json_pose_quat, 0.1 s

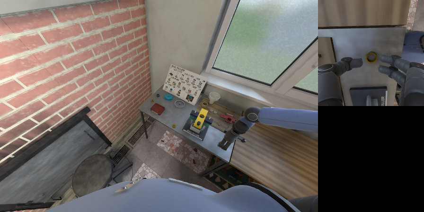R 483 -497 820, 0 0 -100, -79 61 0, 39, tips 0 -32 159, 15 30 160, -15 30 160. Base. Head 2 50. Camera 132 -7 1674, 64 3 -77, 4 -100 -1
{"arm": {"position": [0.483, -0.497, 0.820], "rotation": [0.000, 0.440, -0.898, 0.000], "gripper": 0.039, "thumb": [0.000, -0.032, 0.159], "index": [0.015, 0.030, 0.160], "middle": [-0.015, 0.030, 0.160]}, "base": [0.000, 0.000, 0.000], "head": [0.036, 0.873]}

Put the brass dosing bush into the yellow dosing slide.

{"arm": {"position": [0.483, -0.496, 0.818], "rotation": [-0.002, 0.440, -0.898, 0.000], "gripper": 0.040, "thumb": [0.000, -0.032, 0.158], "index": [0.015, 0.030, 0.159]}}
